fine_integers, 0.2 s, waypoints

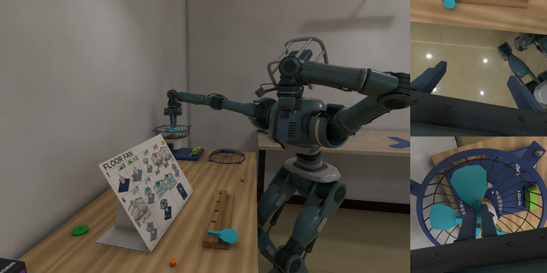R 428 -679 196, 0 0 -100, -80 60 0, 11. L 380 291 330, 0 -1 -100, -71 -71 0, 110. Base. Camera 945 876 507, -42 -88 -23, -90 44 0
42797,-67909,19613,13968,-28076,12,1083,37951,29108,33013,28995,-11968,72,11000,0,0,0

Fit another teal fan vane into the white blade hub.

42797,-67908,19113,13960,-28081,18,0,37941,29110,33042,28880,-12025,65,11000,25,30,0
